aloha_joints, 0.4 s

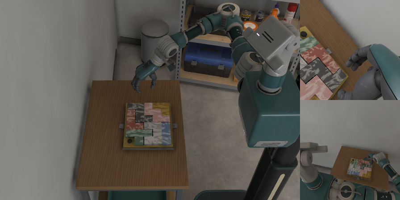R joints 104 89 -110 123 74 -49 22, 457 -295 166, 1 1 -100, 95 32 1, 48, tips 15 15 124, 24 78 125, 7 79 125, -10 40 65, -21 39 59. Torso joints 731. Base. Camera 438 767 1241, 0 -68 -74, -100 1 -1
[1.813, 1.548, -1.916, 2.155, 1.289, -0.858, 0.381, 0.50, 0.015, 0.015, 0.124, 0.024, 0.078, 0.125, 0.007, 0.079, 0.125, -0.010, 0.040, 0.065, -0.021, 0.039, 0.059, 0.731, 0.000, 0.000, 0.000]

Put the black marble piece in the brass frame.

[1.821, 1.563, -1.900, 2.146, 1.353, -0.866, 0.296, 0.50, 0.015, 0.015, 0.124, 0.024, 0.078, 0.125, 0.007, 0.079, 0.125, -0.010, 0.040, 0.065, -0.021, 0.039, 0.059, 0.731, 0.000, 0.000, 0.000]
